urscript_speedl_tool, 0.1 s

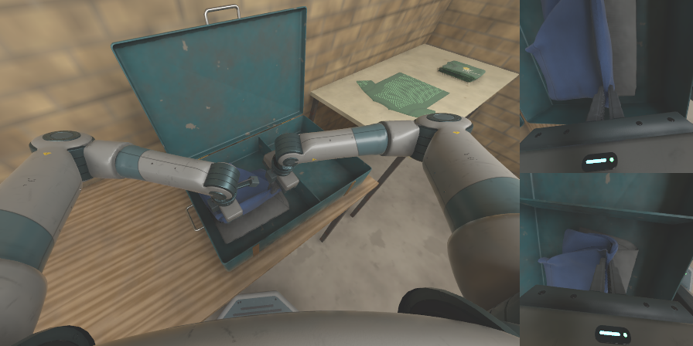R 48 623 406, -11 98 17, 52 20 -83, 7. L -115 623 308, -11 98 17, 53 20 -82, 9. Base. Head -5 52. Camera 712, 0 79 61, 100 0 0

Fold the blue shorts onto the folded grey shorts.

speedl(in_tool([-0.001, 0.071, 0.038, 0.00, 0.00, 0.00]), a=5) # right
rq_move(253) # right
speedl(in_tool([-0.001, 0.073, 0.037, 0.00, 0.00, 0.00]), a=5) # left
rq_move(244) # left
set_base([0.000, 0.000, 0.00])
set_head([0.00, 0.00])
